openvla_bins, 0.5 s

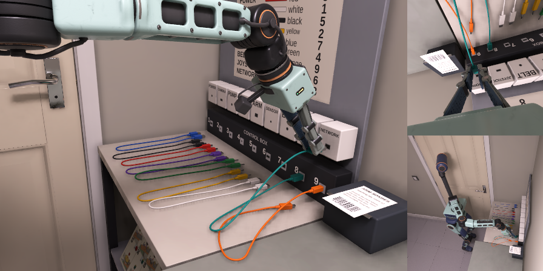R 222 15 720, 50 70 51, -45 -30 84, 15. Base. Camera 405, 1 -94 -33

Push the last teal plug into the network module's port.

130 127 129 129 128 129 0 128 128 128
